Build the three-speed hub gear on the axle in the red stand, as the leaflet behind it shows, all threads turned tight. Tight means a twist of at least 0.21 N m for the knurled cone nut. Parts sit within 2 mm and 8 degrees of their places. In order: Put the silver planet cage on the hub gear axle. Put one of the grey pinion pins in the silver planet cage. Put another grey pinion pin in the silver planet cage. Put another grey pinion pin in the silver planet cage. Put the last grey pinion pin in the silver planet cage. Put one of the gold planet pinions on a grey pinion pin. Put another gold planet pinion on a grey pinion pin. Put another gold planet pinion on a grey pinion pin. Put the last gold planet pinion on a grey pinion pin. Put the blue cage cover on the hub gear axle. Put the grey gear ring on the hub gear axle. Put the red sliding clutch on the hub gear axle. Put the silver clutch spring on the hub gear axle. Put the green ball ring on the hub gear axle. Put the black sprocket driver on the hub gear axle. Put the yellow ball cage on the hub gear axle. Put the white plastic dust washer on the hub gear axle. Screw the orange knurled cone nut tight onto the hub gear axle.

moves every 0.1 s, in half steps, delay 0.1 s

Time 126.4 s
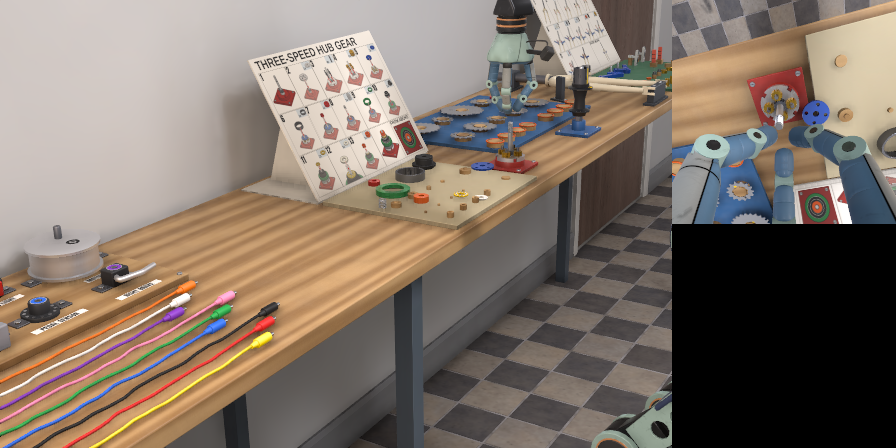C519 R582606722500600500402500479012t500485646i511507646m488507646e623492664

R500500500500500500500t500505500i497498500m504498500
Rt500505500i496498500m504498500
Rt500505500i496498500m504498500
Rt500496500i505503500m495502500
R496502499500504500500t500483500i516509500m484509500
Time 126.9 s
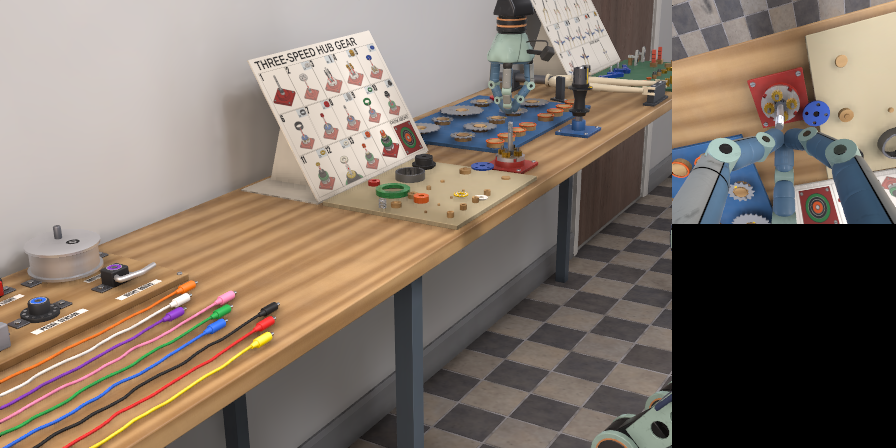C519 R582606722500600500402500479001t500492647i507504647m492505647e624492664

R493504498500510500500t500478500i522512500m478512500
R488508495502520499500t500481500m483510500
R483512492502530499500t500489500i510506500
R477516492502542499500
R473522491502554499500
